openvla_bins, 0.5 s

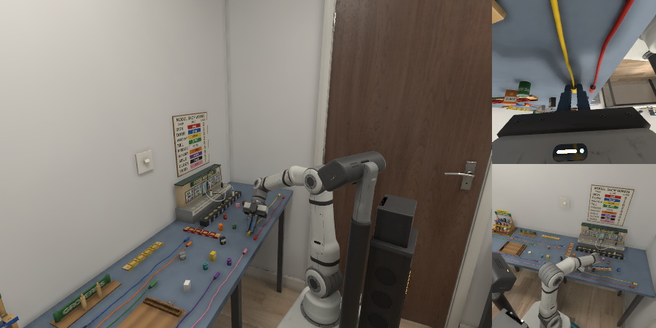R 19 305 1144, -27 87 -41, 92 11 -39, 10. Base. Camera 622, -1 -96 -27

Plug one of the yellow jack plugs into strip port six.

135 95 77 167 94 145 0 128 128 128
